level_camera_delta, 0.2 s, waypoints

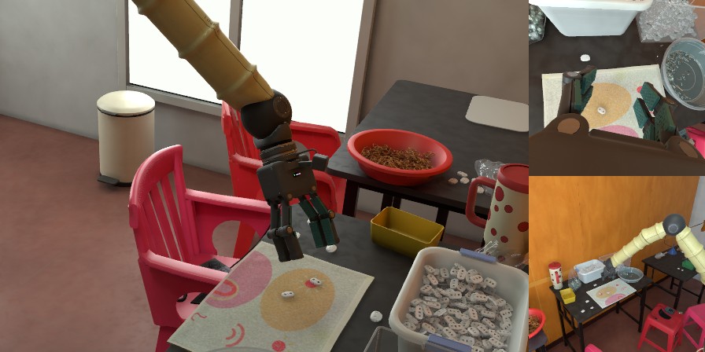R 120 628 987, 36 81 -46, -75 -4 -66, 73. Camera 764, 3 45 89, 100 -7 0

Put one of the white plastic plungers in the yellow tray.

R512527544514492510500
